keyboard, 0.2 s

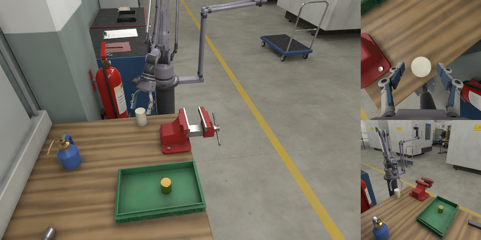R -188 650 860, -25 86 -44, -87 0 50, 79. Camera 1555, 0 64 77, 100 0 0

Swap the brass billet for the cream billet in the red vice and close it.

> f1
